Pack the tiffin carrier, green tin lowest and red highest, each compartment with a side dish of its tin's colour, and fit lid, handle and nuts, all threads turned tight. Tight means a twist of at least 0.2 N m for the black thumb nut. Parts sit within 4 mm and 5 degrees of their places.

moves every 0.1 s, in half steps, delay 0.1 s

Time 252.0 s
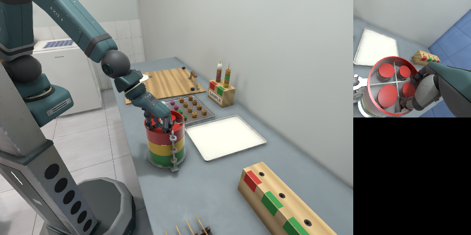C535 R483594367496600504591505459027t515517625i515576625m506543573e395483400

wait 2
R500492513500498500500
R496482528500494500500
R494468551500490500500
R492458567500486500500
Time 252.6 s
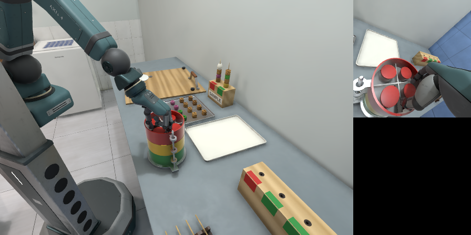C535 R483592369496600504592505460027t515517625i515576625m506543574e393482401

R491456569500486500500
R493464559500488500500
R495476543500492500500
R498484527500496500500
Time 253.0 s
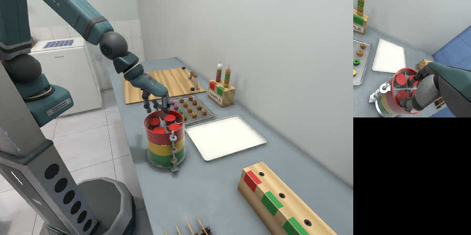C535 R481584382496600503595504469027t515517625i515576625m506543574e386478407

R499492515
hold
hold
hold
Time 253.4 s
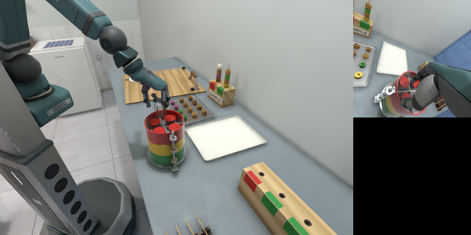C535 R480582385496600503596504471027t515517625i515576625m506543574e384477408

Rt500499500i500502500m500500501
Rt500493501i502509502m499501512
R500500500500500500500t500483501i504516501m498511532
Rt500476499i505523499m499539546
Rt500478497i506519497m501559537
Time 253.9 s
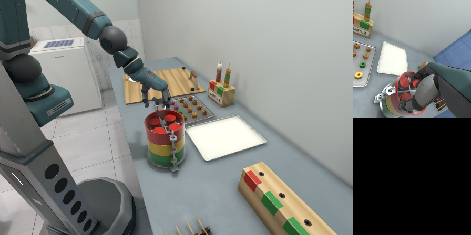C535 R481582386496600503596504471047t515506626i518589627m505547597e384477408

Ri505513498m502545518
Rm502526502
Ri502502500m501511500
Rm500507500
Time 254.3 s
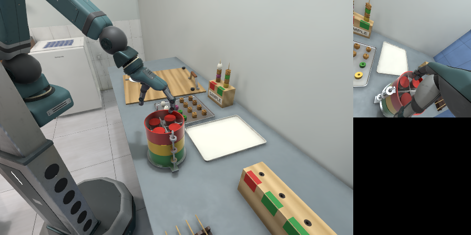C535 R481582386496600503596504471096t515489623i523606624m506601625e384477408

hold
R500500504500498500500t500514502i500489502m500491500
R499500519500496500500t500518502i500488501m500489500
R495500541500490500500t500516501i500489500m500489500
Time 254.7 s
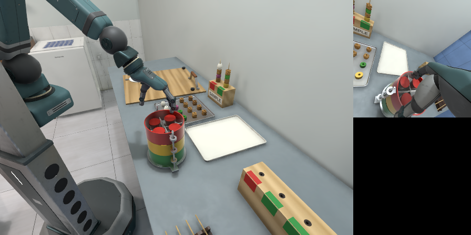C535 R481582386496600503596504472090t515495624i524599626m506601626e384477408

R490500571500484500500t500512500m500489500
R486500595500478500500t500512500i500493499m500488500
R485500608500476500500t500514500i500489500m500488500
R486500612500474500500t500505500i500488500m500488500
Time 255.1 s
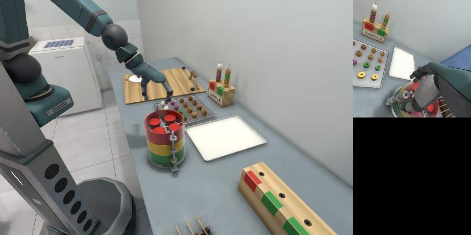C535 R478582401496600502599504484060t515512625i524588625m506586626e382476412

R485500614500474500500t500503500i500488500m500489500
R482500615501474498500t500502500i500495500m500494500
R479500614501474498500i500495500m500496500
R476500615500472500500t500503500i500497500
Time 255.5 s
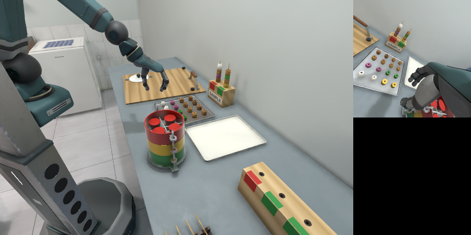C535 R475582424497600500600503502042t515518625i524576626m506575626e378475416

R472500613500472500500m500497499
R470500615501472498500m500500499
R464500613501472498500
R460500611500472500500
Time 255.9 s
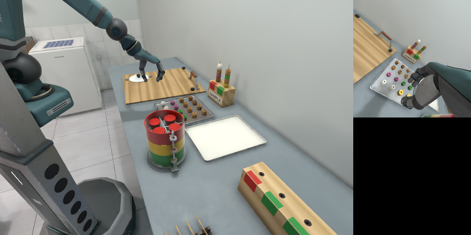C535 R469582446498600499597503522038t515520625i524573625m506573625e376474420

R458500610500472500500m500500501
R457500610500472500500
R455500609503472499500
R454498611503472499500
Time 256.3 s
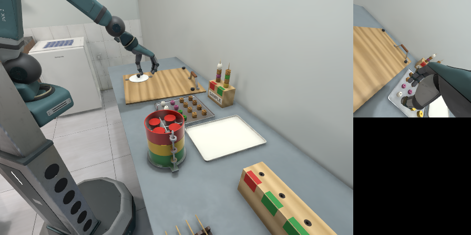C535 R461582467498600498591503542038t515520625i524573625m506573626e374474424

R454498611502472501500
R457500610500474500500
R457502610502474501500
R457500610503474499500
